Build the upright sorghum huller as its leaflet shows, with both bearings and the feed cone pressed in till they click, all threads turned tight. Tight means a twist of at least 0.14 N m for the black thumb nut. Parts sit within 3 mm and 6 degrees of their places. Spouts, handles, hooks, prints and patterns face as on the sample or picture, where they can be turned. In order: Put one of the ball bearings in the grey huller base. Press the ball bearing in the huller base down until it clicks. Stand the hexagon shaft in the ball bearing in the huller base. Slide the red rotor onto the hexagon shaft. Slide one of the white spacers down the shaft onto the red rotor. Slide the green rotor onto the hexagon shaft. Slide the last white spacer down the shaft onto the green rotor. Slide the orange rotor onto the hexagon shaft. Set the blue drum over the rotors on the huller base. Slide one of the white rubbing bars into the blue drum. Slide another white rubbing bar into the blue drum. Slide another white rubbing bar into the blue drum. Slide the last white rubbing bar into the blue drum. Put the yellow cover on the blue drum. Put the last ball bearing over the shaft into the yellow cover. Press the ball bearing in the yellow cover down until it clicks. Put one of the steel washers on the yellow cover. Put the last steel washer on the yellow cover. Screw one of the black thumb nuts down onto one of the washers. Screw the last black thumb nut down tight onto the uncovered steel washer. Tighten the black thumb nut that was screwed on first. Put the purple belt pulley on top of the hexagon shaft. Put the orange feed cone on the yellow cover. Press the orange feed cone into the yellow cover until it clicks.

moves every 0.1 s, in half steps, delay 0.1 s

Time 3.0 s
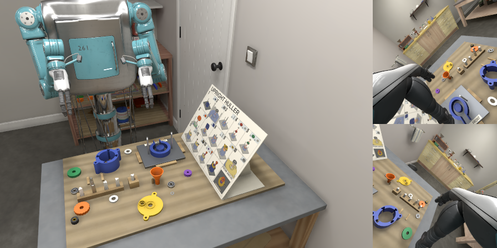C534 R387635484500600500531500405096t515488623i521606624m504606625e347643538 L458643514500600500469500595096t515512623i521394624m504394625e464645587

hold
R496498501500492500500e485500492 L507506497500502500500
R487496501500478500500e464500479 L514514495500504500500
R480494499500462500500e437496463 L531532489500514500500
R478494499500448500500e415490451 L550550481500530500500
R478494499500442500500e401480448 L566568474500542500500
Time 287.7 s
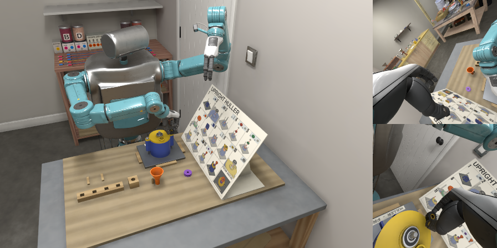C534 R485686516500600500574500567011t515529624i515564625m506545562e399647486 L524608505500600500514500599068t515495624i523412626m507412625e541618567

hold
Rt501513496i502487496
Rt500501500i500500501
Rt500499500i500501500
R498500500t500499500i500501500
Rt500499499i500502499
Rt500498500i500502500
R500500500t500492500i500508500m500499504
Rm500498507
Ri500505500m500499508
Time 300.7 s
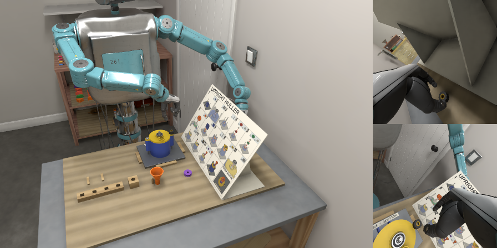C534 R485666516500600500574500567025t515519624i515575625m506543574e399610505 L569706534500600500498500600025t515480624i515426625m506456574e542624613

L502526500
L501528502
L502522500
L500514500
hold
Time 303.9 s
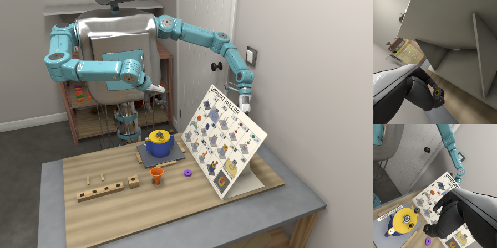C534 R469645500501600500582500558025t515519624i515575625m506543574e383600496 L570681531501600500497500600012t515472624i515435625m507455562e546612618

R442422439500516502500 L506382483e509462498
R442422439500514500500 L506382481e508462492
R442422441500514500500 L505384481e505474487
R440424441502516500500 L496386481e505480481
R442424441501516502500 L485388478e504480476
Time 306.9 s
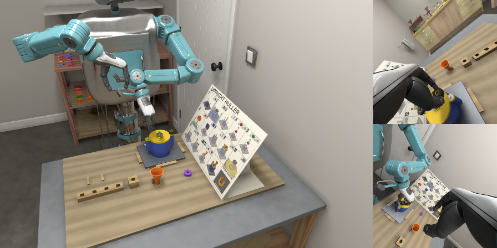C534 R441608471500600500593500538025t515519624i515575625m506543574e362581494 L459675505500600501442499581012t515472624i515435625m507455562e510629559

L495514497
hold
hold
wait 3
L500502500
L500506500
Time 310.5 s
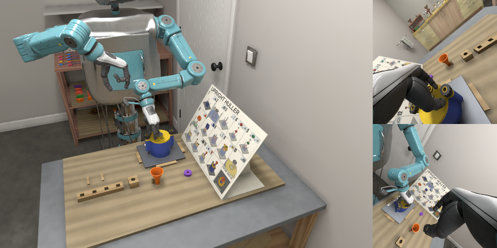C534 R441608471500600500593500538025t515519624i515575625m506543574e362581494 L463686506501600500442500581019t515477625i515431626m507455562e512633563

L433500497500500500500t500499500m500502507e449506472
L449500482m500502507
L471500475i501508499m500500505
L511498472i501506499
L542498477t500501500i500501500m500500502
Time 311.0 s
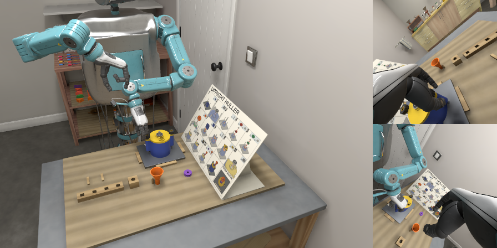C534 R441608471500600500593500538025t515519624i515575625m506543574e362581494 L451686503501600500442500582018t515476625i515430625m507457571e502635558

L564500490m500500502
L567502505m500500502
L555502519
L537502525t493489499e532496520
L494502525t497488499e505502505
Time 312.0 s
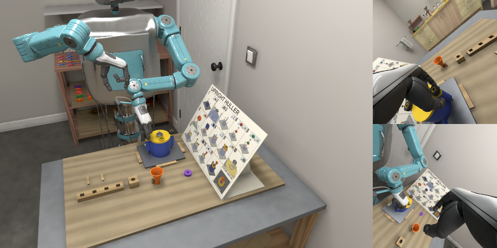C534 R441608471500600500593500538025t515519624i515575625m506543574e362581494 L453686506501600500442501581021t515476625i514423626m507457574e505635560

L508500473i501506499
L542498477i500501500
L564500488e548484515
L567500503
L555500519
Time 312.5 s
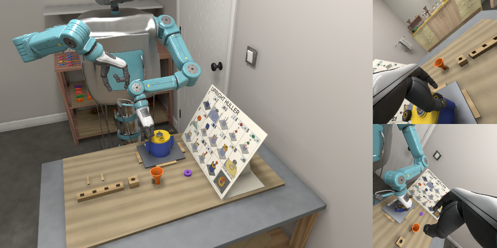C534 R441608471500600500593500538025t515519624i515575625m506543574e362581494 L459685501500600500442500582025t520483625i515430626m507457574e506633560

L535502527t494488499
L494502525t497487498
L458502523t499496499
L436500512t501500500
L433500497t501502501e447506471
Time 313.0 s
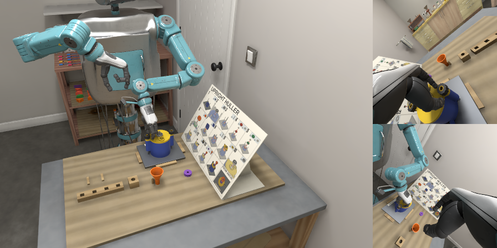C534 R441608471500600500593500538025t515519624i515575625m506543574e362581494 L459686507500600500442500581016t514474624i515430626m507457574e511634563

L449500482
L473500475i501508499
L510500474i501506499
L543500475i500501500
L562500488
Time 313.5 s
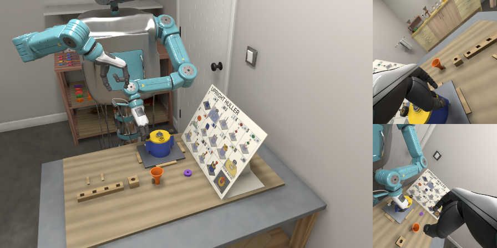C534 R441608471500600500593500538025t515519624i515575625m506543574e362581494 L453686502501600500442500581017t515476625i515431625m507457574e502635558

L567500503
L555500519t497497499
L537502527t493489498e534496520
L494502525t498487498
L458500523t500496499
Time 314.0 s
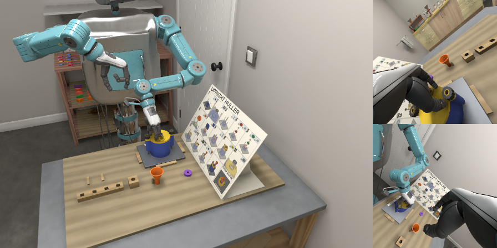C534 R441608471500600500593500538025t515519624i515575625m506543574e362581494 L465686505500600500442500581019t514477624i515430626m507457574e512633564

L436500512t501500500
L433500497
L449500482
L471502475i501508499
L510500474t500501500e502488492
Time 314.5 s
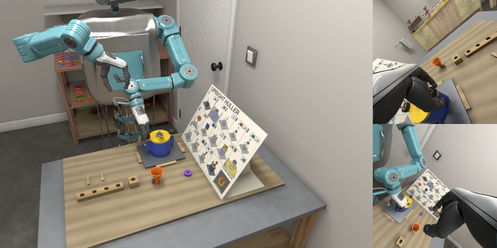C534 R441608471500600500593500538025t515519624i515575625m506543574e362581494 L451686505501600500442500581018t515476624i515428626m507457574e503636559

L542500477i500501499e528484502
L564500488e547486517
L567500503i500499500e553490527
L555500519
L537500525t494488499
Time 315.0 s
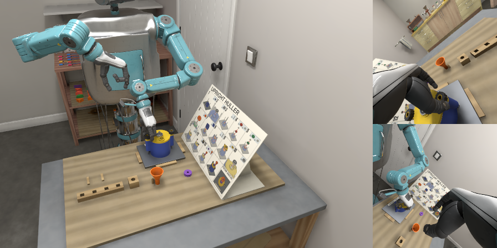C534 R440608471501600500593500538025t515519624i515575625m506543574e362581494 L462685502500600500442500582029t518488625i515430625m507457574e509633561

L494502525t498488499
L458502523t500496500
L436500512t501500500
L433498497t501502500
L449500482e453500473
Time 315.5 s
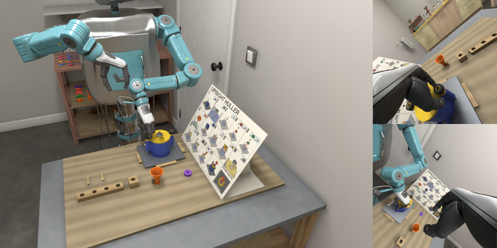C534 R441608471500600500593500538025t515519624i515575625m506543574e362581494 L456685507501600499442501581019t515475624i515425626m507457574e508635562

L471502475i501508499
L508500473
L542498477i500502500
L564500488i500499500
L567500503i500499500
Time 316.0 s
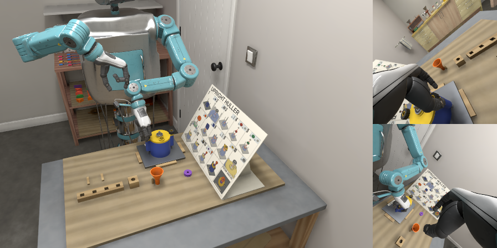C534 R441608471500600500593500538025t515519624i515575625m506543574e362581494 L457686501500600500442500581018t516477624i515431625m507457574e504634559

L555500519
L535502525t495489499e534496520
L494502525t498487499e505502503
L458500523t499496500e478510491
L436500512t501500500e456512479
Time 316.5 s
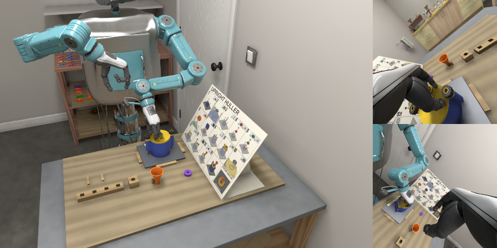C534 R441608471500600500593500538025t515519624i515575625m506543574e362581494 L463686506500600500442500581017t515475624i515430625m507457574e512634564

L435500497t501502500
L449500482
L471502475i501508499
L508500473
L542500477i500501500
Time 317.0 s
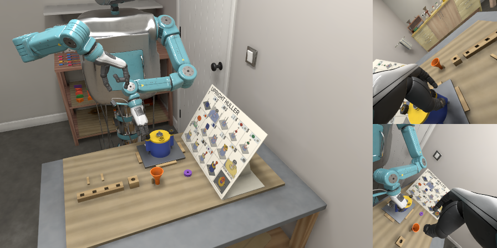C534 R441608471500600500593500538025t515519624i515575625m506543574e362581494 L451686503501600500442500581018t515476624i516430625m507457574e501635558

L564500488
L567500503
L555500519t497497500e547490525
L537500527t493489499
L496500526t496487499
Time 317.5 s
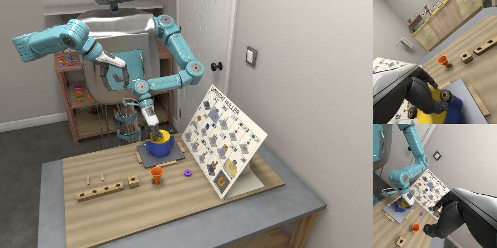C534 R440607472501600500593500538025t515519624i515575625m506543574e362581494 L464685504500600500442500581024t516482625i516430625m507457574e511633563

L464502524t499496499
L464500514t501500500
hold
hold
hold
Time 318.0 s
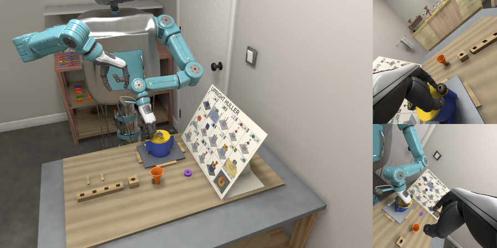C534 R441608471500600500593500538025t515519624i515575625m506543574e362581494 L460686507500600500442501581017t515476624i516430625m507457574e510635563

Lt500501500
L482500498
L456500496
L445500487
L456500479
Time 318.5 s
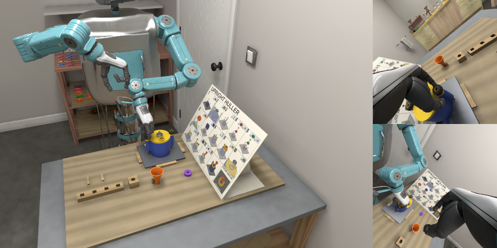C534 R441608471500600500593500538025t515519624i515575625m506543574e362581494 L455685506501600500442501581022t515476624i515423626m507457574e506636561

L487500474i500508499e485490484
L527498473i500503500
L556500482i500501500
L569500496
L555500513i500499500
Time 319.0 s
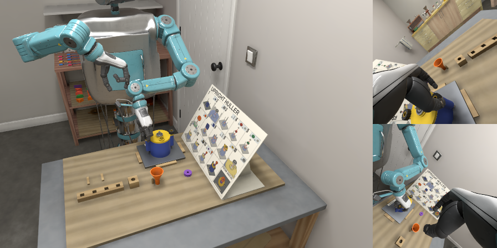C534 R441608471500600500593500538025t515519624i515575625m506543574e362581494 L458686501500600500442500582021t517479625i515431625m507457574e505634559

L535500525t496493499
L505500524t497488499
L477502521t499493499
L456500512t500498500e475506484
L449500500t501501500e462504477
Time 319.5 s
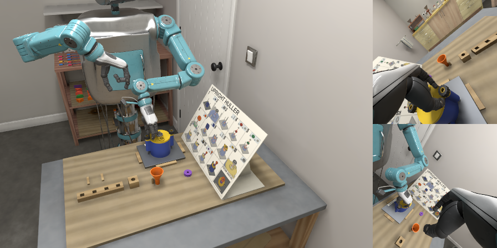C534 R441608471500600500593500538025t515519624i515575625m506543574e362581494 L460686506500600500442500581017t514475624i515430625m507457574e510635563

L456500488e462502477
L470500481t500501500i500504500
L493500478i501506499
L520498478i500503500
L542500489i500501500
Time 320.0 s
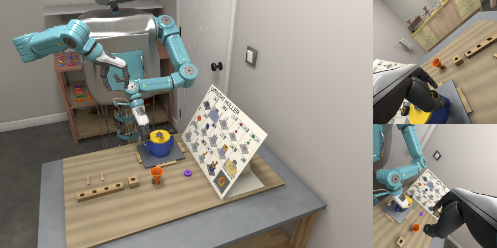C534 R441608471500600500593500538025t515519624i515575625m506543574e362581494 L453685503501600500442500581018t515476624i515430625m507457574e503635559

L551500502i500499500
L544500512
L534502520
L511502521t498492499
L481500518t499493499
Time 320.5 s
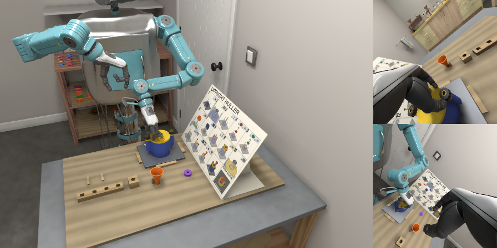C534 R441608471500600500593500538025t515519624i515575625m506543574e362581494 L463686505500600500442500581021t515479624i515430625m507457574e511634563

L458500511t500498500e475504486
L449500500t500501500e462502477
L456500488
L468500480i500504500
L491500477i500506500
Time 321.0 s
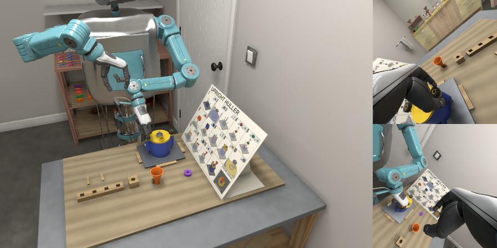C534 R441608471500600500593500538025t515519624i515575625m506543574e362581494 L453686505500600500442500581020t515476624i515427625m507457574e505635560

L521500480i500502500
L542500489
L551500500
L544498512
L534500522t496496500
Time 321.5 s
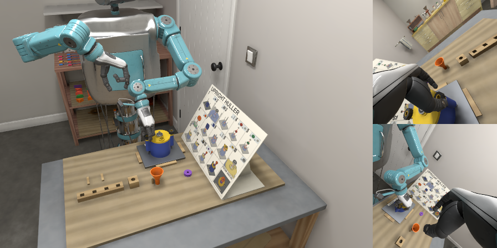C534 R441608471500600500593500538025t515519624i515575625m506543574e362581494 L459685502500600500442500582024t520482625i515430625m507457574e507634561

L512502517t493492499
L481502504t495492499e488500491
L466500494t499497500
L475498494t501500500
Lt503501500
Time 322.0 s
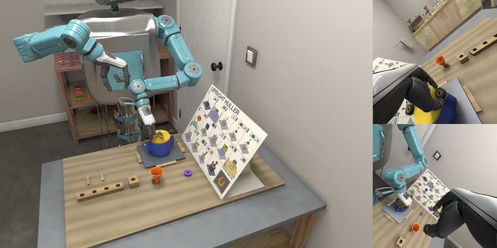C534 R441608471500600500593500538025t515519624i515575625m506543574e362581494 L458686504500600500442500582017t513476624i515430625m507457574e508634561

hold
hold
hold
hold
Lt500503500i500497500
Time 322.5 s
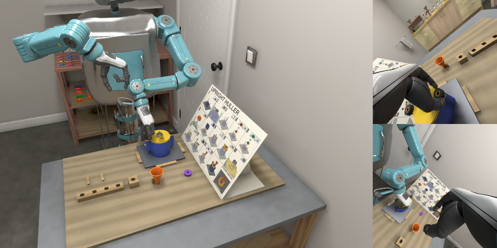C534 R441608471500600500593500538025t515519624i515575625m506543574e362581494 L458685504500600500442500582018t515476624i515430625m507457574e507635561

L500500500t500504500i500495500
Li500496500
hold
L500498500
L500486500
L500472500
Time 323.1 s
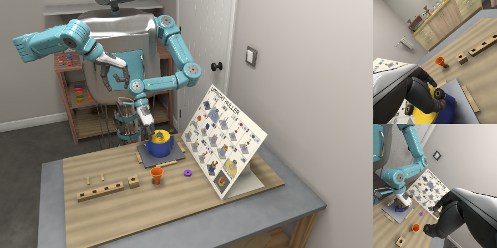C534 R441608471500600500593500538025t515519624i515575625m506543574e362581494 L458685504500600500442500581024t515480624i515426625m507457574e507635561

L500464500
L500466500
L500480500
hold
hold
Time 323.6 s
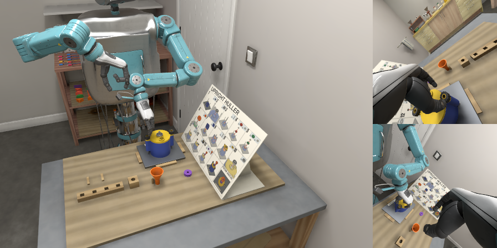C534 R441608471500600500593500538025t515519624i515575625m506543574e362581494 L458678504500600500442500581024t515480624i515426625m507457574e508632560

hold
Lt500502500i500498500
Lt500508502i501490502m499499512
Lt500519502i504481502m498487534
Lt500525499i507475499m499456547
Lt500523497i506481497m501442537
Lt500515497i505488497m502452516
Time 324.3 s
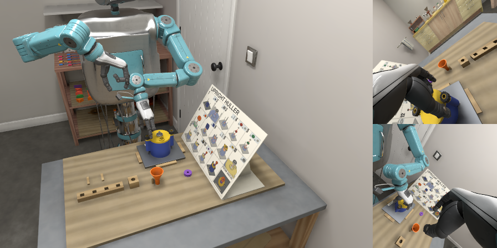C534 R441608471500600500593500538025t515519624i515575625m506543574e362581494 L458678504500600500442500581069t515501625i520403627m505432618e508632560

Lm501474502
hold
hold
hold
L500506500t500495502i500509501m500506500
L500512498t500489502i500514501m500511500
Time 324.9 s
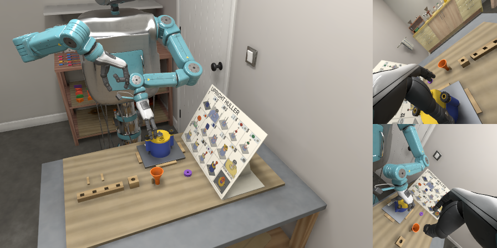C534 R441608471500600500593500538025t515519624i515575625m506543574e362581494 L458678504500600500442500581096t515512623i524395624m506394625e508632560

L500512498t500488501i500514500m500512500
L500508500t500488500i500511500m500512500
Li500512500m500512500
Li500506500m500512500
Lt500497498i500505500m500506500
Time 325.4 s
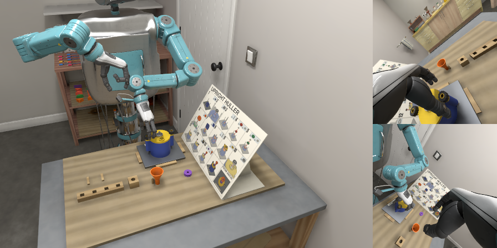C534 R441608471500600500593500538025t515519624i515575625m506543574e362581494 L458680504500600500442500582068t515496626i524415625m506411625e507633560

Lt500492500i500503500m500505500
Lt500499500i500501500m500501500
Lt500495500i500504500m500504499
Li500501500m500502500
Lt500495500
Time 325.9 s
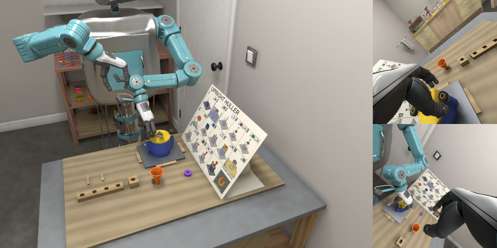C534 R441608471500600500593500538025t515519624i515575625m506543574e362581494 L458680504500600500442500581055t515491624i524421625m506420625e508633560

Lt500499500i501500500
L500506500t500496500i500503500m500503500
L500516500t500496500i500505500m500505500
L500526500t500495500i500505500m500505500
L500528500t500495500i500505500m500505500e499504504
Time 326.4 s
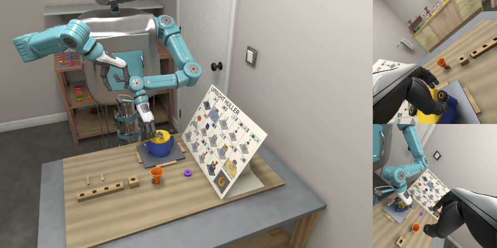C534 R441608471500600500593500538025t515519624i515575625m506543574e362581494 L458682504500600500442500581046t515485624i524425625m506424625e507634560

L500520500t500496500i500503500
Lt500496500
L500502500t500498500i500501500m500501500
Lt500494499i500503499m500503499
Lt500499500i500501500m500501500
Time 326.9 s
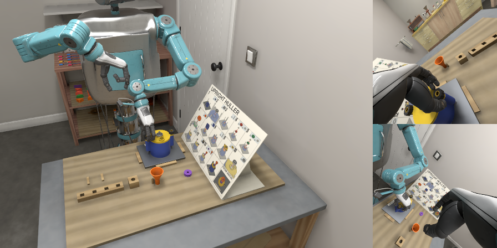C534 R441608471500600500593500538025t515519624i515575625m506543574e362581494 L458686504500600500442500582037t516480624i524429625m506428625e507635561

Lt500498500i500502500m500502500
Lt499496500i500504500m501504500
hold
Lt500496500i500504500m500505500
Lt500501500i500504500m500504500
Li500504500m500505500
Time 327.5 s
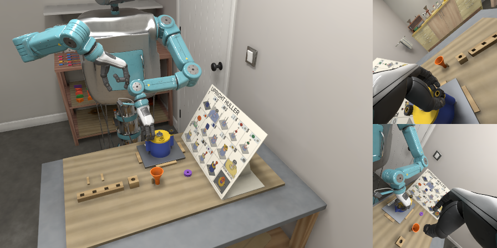C534 R441608471500600500593500538025t515519624i515575625m506543574e362581494 L458686504500600500442500582026t515475624i524434625m507434625e507635561

Li500504500m500505500
Li500504500m499500500
Li500504500m500499500
Li500502500
Lt501486497i499505498m500507497
Lt502477493i498510496m499512495
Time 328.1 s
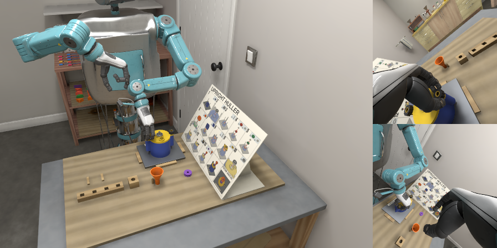C534 R441608471500600500593500538025t515519624i515575625m506543574e362581494 L458686504500600500442500581023t515476624i524439626m507437625e507635561

Lt501482496i498508497m499509497
Lt501480494i498510496m500510496
Lt502476493i498511496m500511496
Lt502475492i498512496m500512495
hold
Lt502475491i498512495
L500500500500510500500
L500500500500528500500
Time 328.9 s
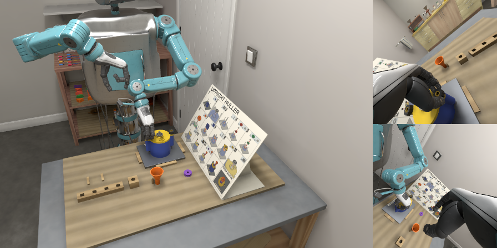C534 R441608471500600500593500538025t515519624i515575625m506543574e362581494 L458686504500600500442500581019t515473624i524440625m507439625e507635561

L500500500500542500500t502472490i497514495m499514494
L500500500501546502500t502468488i497516494m499515493
L500500500501546502500t502465485i497518493m499517492
L500500500500546500500e535476510
L500500500500544500500
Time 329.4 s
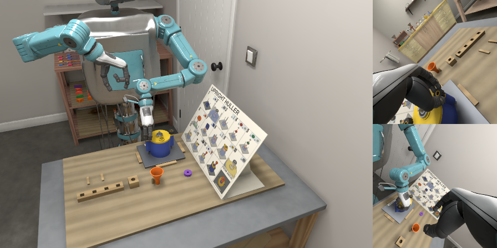C534 R441608471500600500593500538025t515519624i515575625m506543574e362581494 L458686504500600500472500596018t517473624i524440625m507439625e515631564

L500500500500544500500i496517493
L500500500500546500500
L500500500500546500500
L500500500500538500500
L500500500500528502500t498465485e514478501
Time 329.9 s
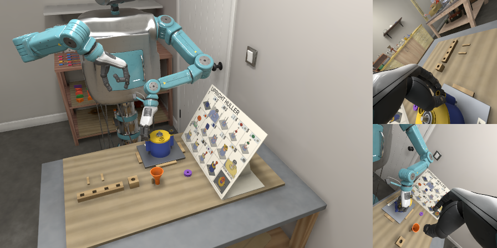C534 R441608471500600500593500538025t515519624i515575625m506543574e362581494 L458686504501600500512500599018t519473624i524440625m508440625e522625567

L500500502500520502500
L500500502500516500500
L500500500502514500500
L500500500502516500500t496465485
L500500502500516500500
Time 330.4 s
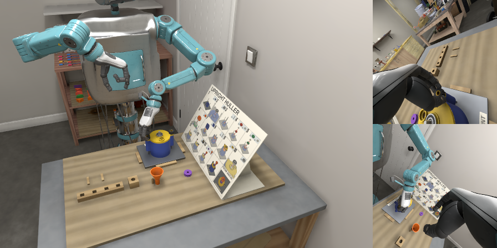C534 R441608471500600500593500538025t515519624i515575625m506543574e362581494 L458686504500600500530500595018t520473624i524440625m508440625e525622567

L500500502500516500500
L500500500500516500500
L500500500500496500500t495465485
hold
hold
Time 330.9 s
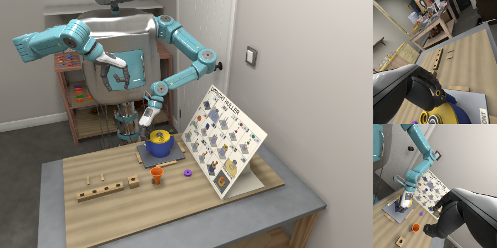C534 R441608471500600500593500538025t515519624i515575625m506543574e362581494 L458686504500600500538500592018t520473624i524440625m508440625e526620567

hold
Lt495465485i497517493
Lt497475491i498512495m498512494
Lt498492498i499503499m499504499
Lt500501500i499499500m500499500
Lt500501500i499499500
Lt499501500i500498500m501498500
Lt499502500i500498500m501497500
